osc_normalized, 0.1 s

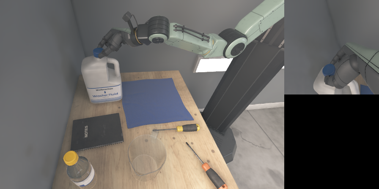R 644 -583 268, 64 -47 -60, -59 -80 0, 24, tips 19 26 148, 20 84 150, 8 54 76, -14 52 67. Camera 999 -117 594, -58 -39 -72, -60 80 5

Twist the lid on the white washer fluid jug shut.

[0.003, 0.002, 0.001, -0.009, -0.002, -0.076, 0.84, 0.000, 0.000, 0.000, 0.000, 0.000, 0.000, 0.000, 0.000, 0.000, 0.000, 0.000, 0.000]
